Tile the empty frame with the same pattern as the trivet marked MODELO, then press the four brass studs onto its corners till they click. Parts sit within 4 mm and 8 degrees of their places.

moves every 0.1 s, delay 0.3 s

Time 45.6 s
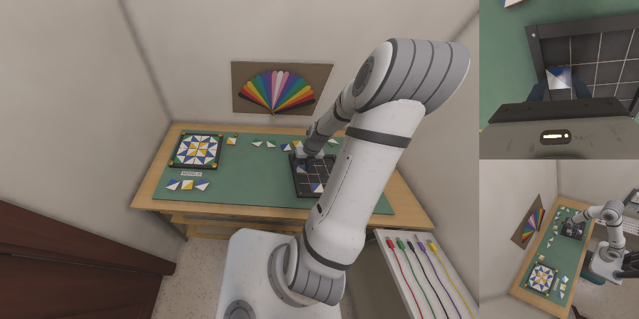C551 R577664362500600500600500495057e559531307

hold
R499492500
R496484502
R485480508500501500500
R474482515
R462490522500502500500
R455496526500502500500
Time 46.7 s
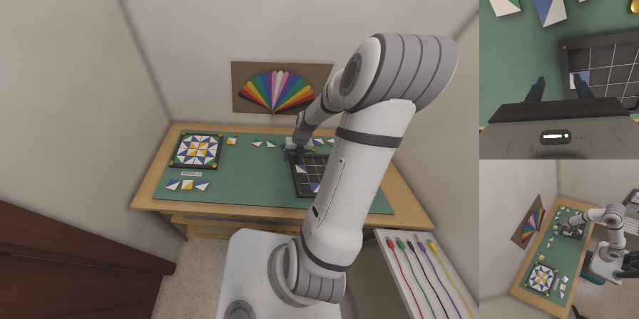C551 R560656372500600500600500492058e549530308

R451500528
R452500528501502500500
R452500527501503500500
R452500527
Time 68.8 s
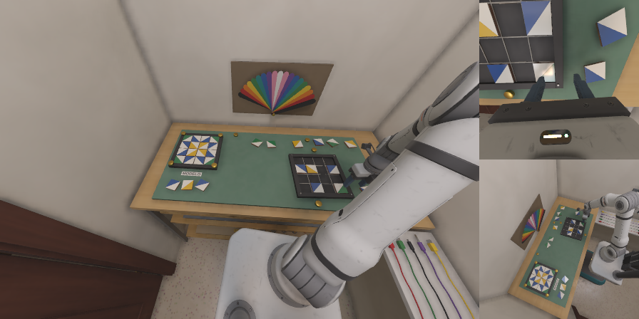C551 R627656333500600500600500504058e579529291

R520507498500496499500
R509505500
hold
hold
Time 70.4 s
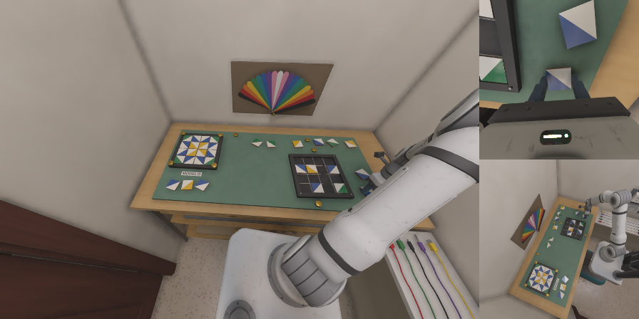C551 R646667331500600500598500518047e594539295

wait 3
R500492500
R499484501
R493479503500502500500
R486479507500503500500
R476482512500505500500
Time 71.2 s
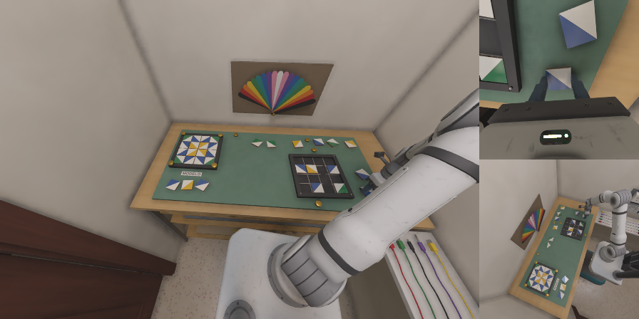C551 R646665331500600500598500518047e593537294

R467486516500506500500
R461493519500508500500
R459498521500508501500
R461501521500508501500
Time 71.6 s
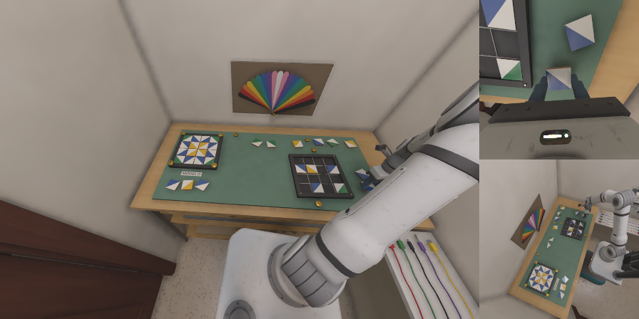C551 R639658335500600500599500513047e585532293

R464503518500508501500
R472506514500506500500
R481508510500504500500
R490509505
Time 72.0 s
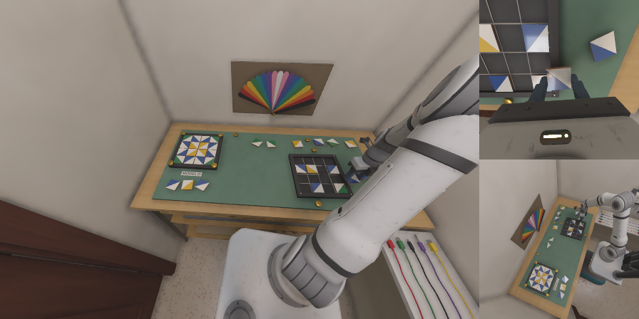C551 R623657344500600500600500501047e577530296

R496508502
R499505500
hold
hold
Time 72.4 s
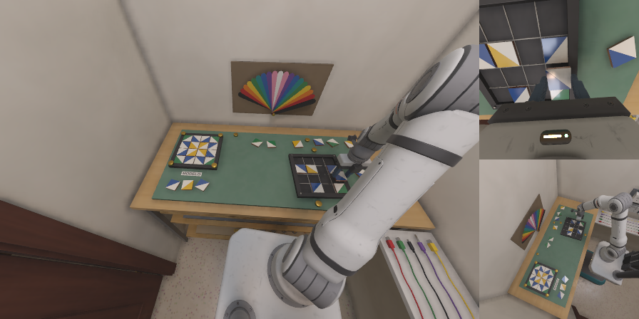C551 R616660347500600500600500496047e576531299

hold
R500502500
R499505500
R499507500
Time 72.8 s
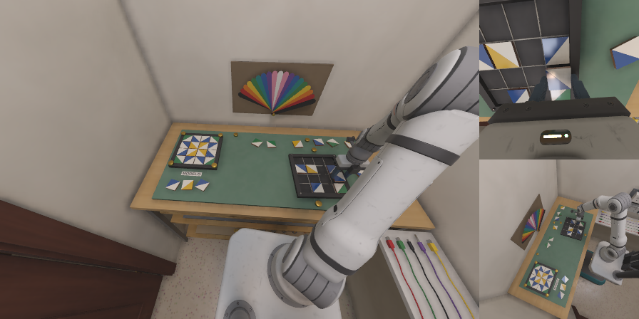C551 R616661347500600500600500496047e576532299

R500507500
R500505500501501500500
R500503500501501500511
R500500499500500500500
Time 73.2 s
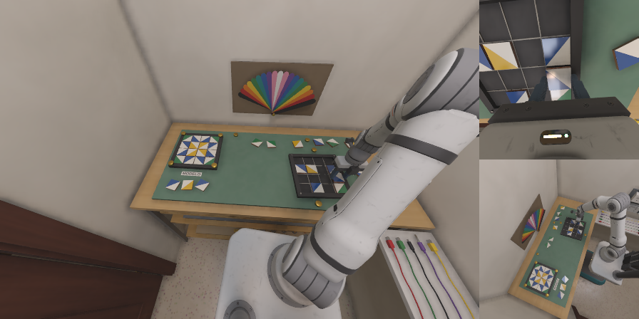C551 R616663347500600500600500496047e577532300

hold
R500500500
hold
hold
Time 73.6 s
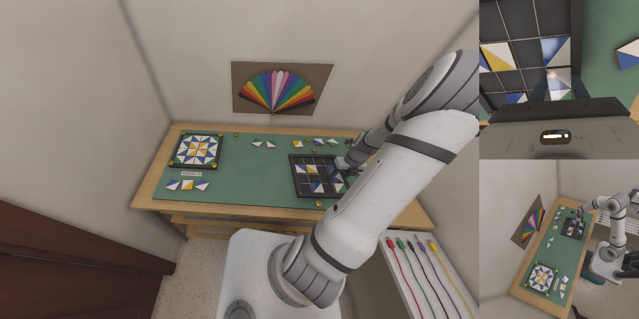C551 R616664347500600500600500496057e578533301

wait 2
R501492500
R504484501500499500500
R514480503500495500500
R525483505500491500500
R537489508500488500500
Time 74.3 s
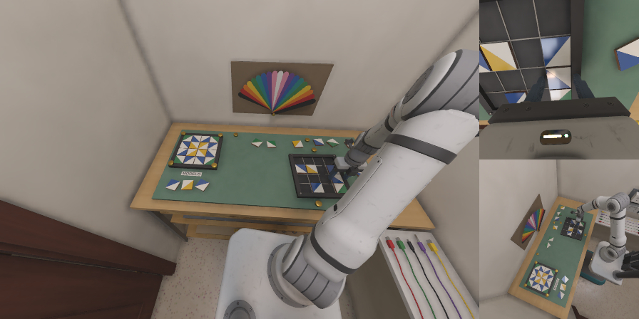C551 R616662347500600500600500496058e577532299

R543496509500486500500
R545500510500484500500
R545501510500484500500
R542502509500485500500
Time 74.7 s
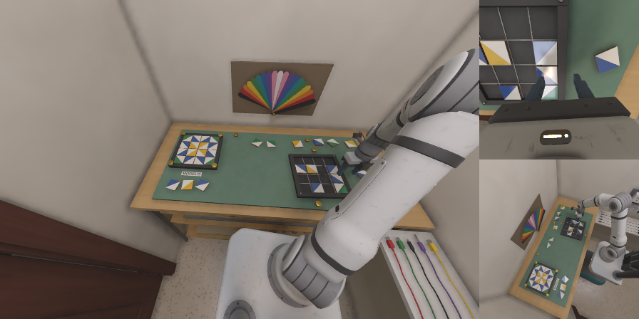C551 R625656349500600500600500507058e579533299

R537505507500487500500
R526508505500491499500
R517508503501494499500
R507504502
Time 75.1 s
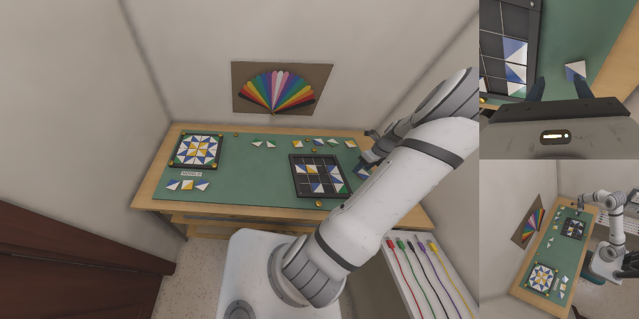C551 R645657353499600500595501531058e592542303

hold
R500500500
R500500500
R500502500
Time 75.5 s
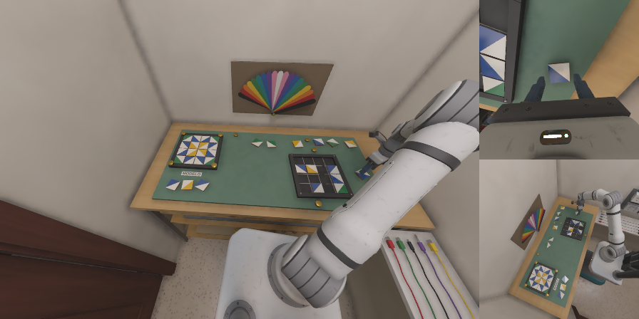C551 R651660354500600501592500538058e595544304

R500510500
R500519500
R500519500
R500513500500500500460
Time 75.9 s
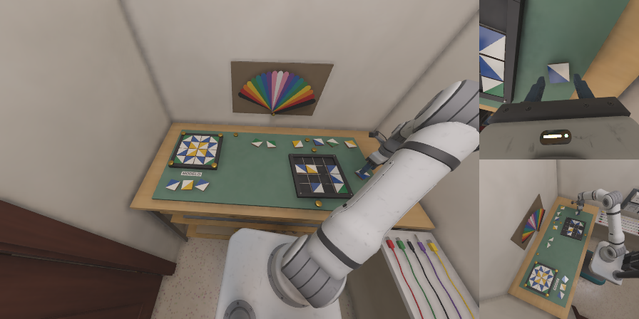C551 R651660354500600501592500538058e595545304

R499506500500500500460
R500503500500500500460
R500501500500500500460
R500501500500500500490
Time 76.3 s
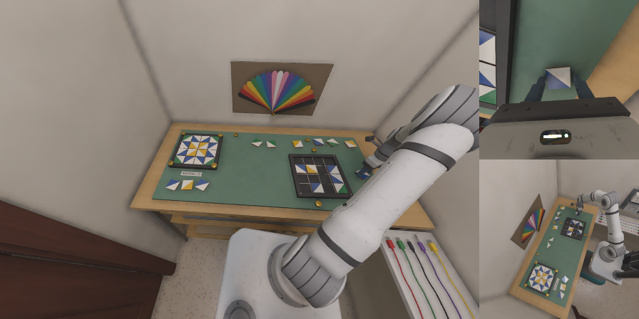C551 R651667354500600501592500538054e597548306

R500501500500500500490
R500501500500500500490
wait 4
R500493500
R498485500500499500500
R492478499500495500500
R483478498500490500500
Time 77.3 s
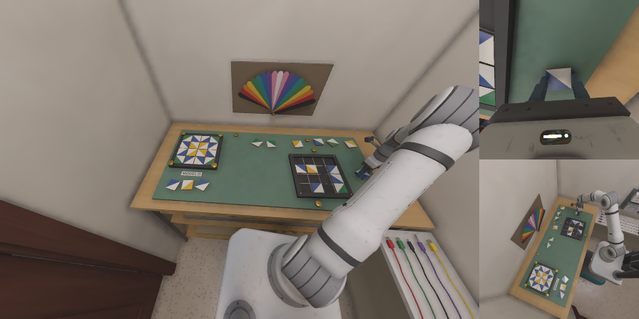C551 R651667354500600501592500538047e597548307

R472482498500485500500
R463487497500483500500
R456493496500482500500
R453497495500482500500
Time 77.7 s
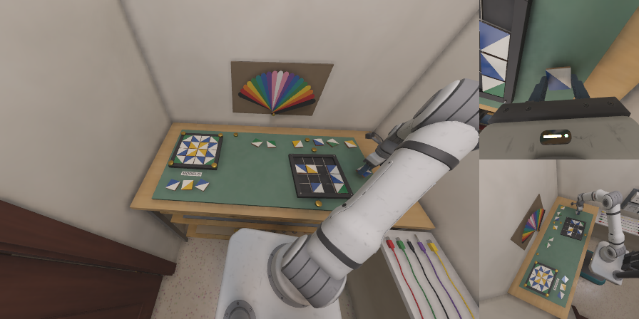C551 R647659354500600501588500547047e591541303

R452499495500482500500
R452500496499482501500
R452500496499481501500
R452500496500481500500
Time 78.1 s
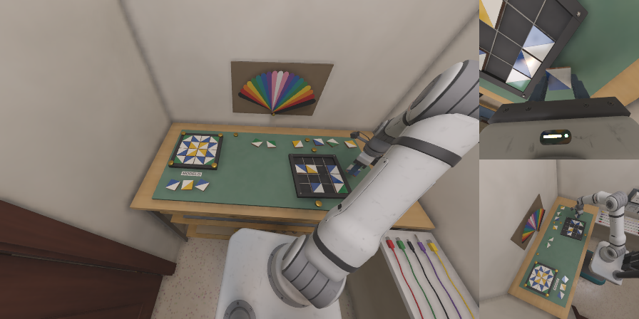C551 R631657353500600501576499565047e583535301

R451499495500482500500
R451499495500482501500
R452500496500482501500
R453500496500482500500
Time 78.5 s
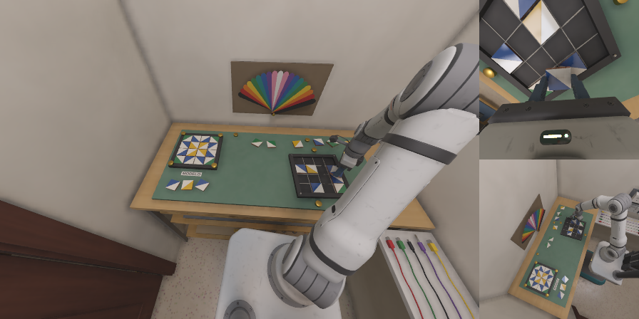C551 R611657351500600500556500583047e572530299

R455501495500482500500
R459503496500482501500
R469505497500483501500
R478508498500485500500
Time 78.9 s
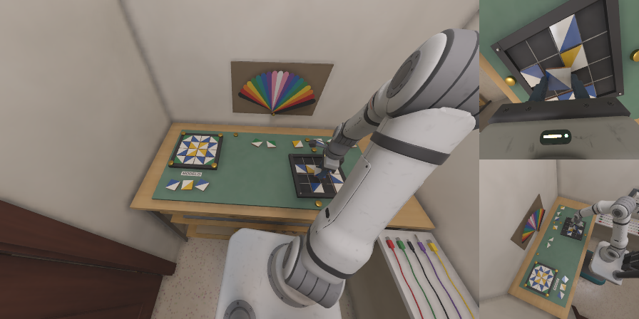C551 R591656350500600500533500594047e563526296

R488509499500490500500
R495508499500495501500
R499505500
R500501500500500500500
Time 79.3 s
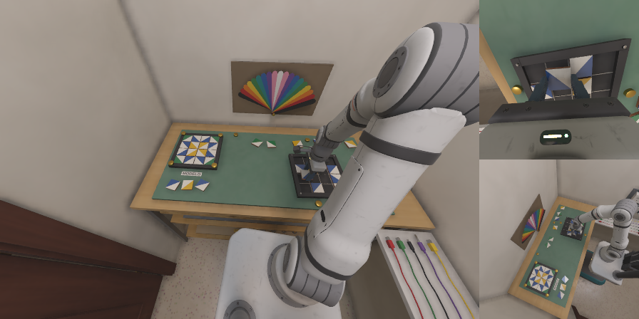C551 R578658349500600500509500600047e557525296

hold
hold
R501502500
R502505500
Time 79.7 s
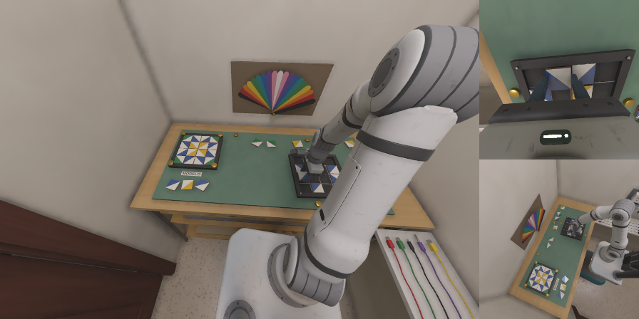C551 R576661349500600500505500600047e557526298

R502507500
R501507500
R500505499
R500503499500500500511
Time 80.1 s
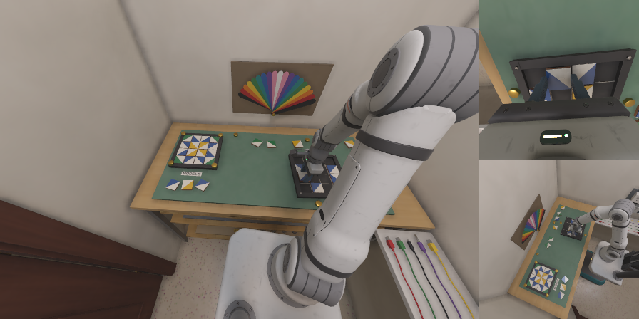C551 R577662349500600500505500600047e558526298

R500501500
hold
hold
hold
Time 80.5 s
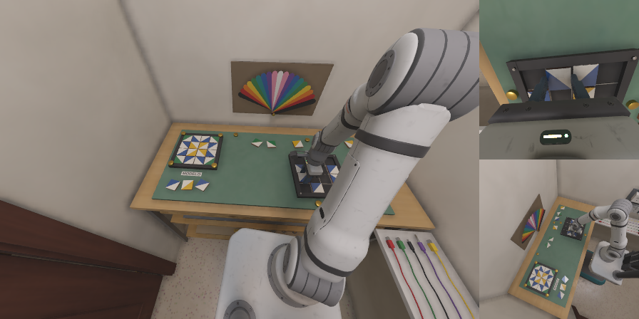C551 R577664349500600500505500600047e558527300

hold
R499492500
R495484499
R483480498
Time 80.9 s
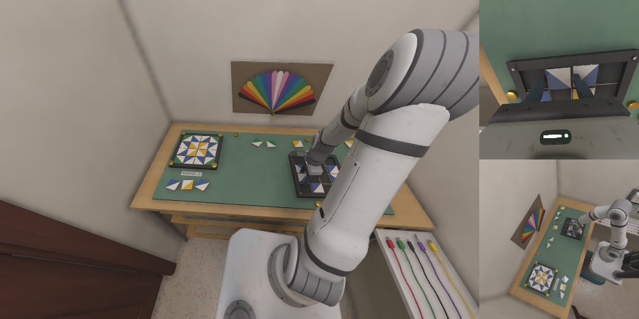C551 R577664349500600500505500600058e558527300

R469483498
R456489498
R448496497
R445499496500499500500
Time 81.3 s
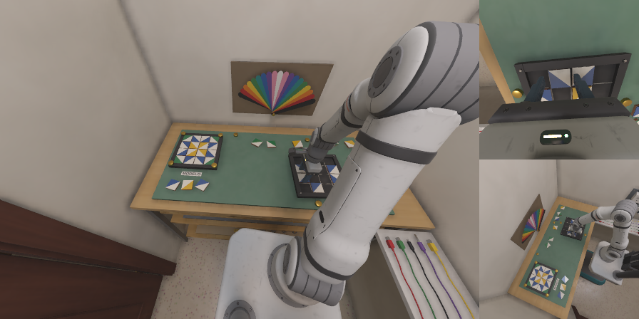C551 R572658349500600500505500600058e556525296

R444500496
R444500496500499501500
R443500497
R443500497
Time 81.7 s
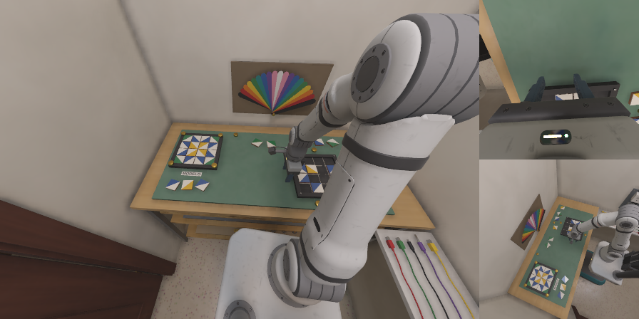C551 R548656347501600500504500600058e545522291

R443500497
R444500496500499501500
R444500497
R444501497
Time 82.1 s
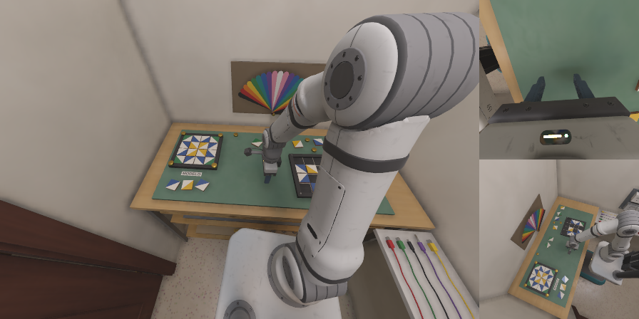C551 R528656346500600500503500600058e538522291

R443501497
R443500497
R443500497500499501500
R443500497
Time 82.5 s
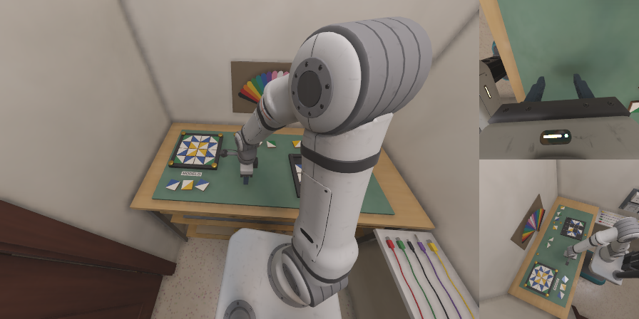C551 R505656345500600500503500600058e529523292

R443500497
R443500497
R444500497
R444500497500499500500
